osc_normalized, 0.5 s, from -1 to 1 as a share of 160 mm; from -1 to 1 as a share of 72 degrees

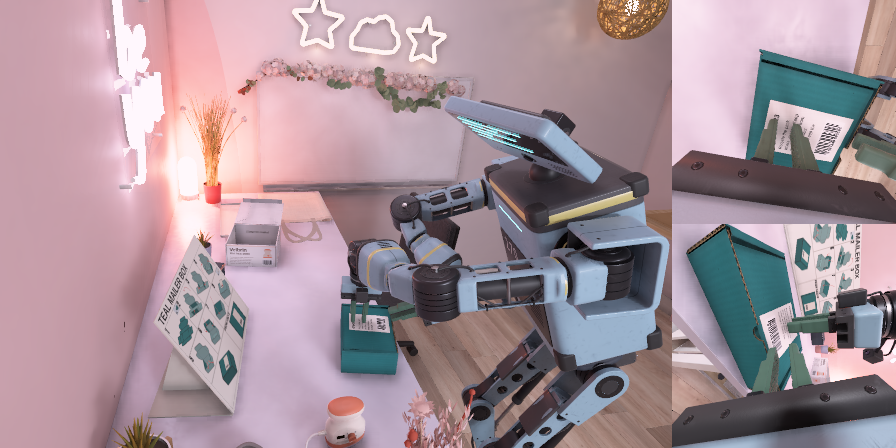R 413 -22 96, 92 0 -38, 38 1 92, 16. L 514 -13 84, 1 0 -100, -100 -1 -1, 20. Base. Camera 608 1054 839, -1 -92 -40, -100 -1 5

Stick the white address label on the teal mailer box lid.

[0.242, -0.700, 0.130, -0.005, 0.370, 0.002, 0.45, -0.338, -0.002, 0.009, 0.000, 0.000, 0.000, 0.64, 0.000, 0.000, 0.000]
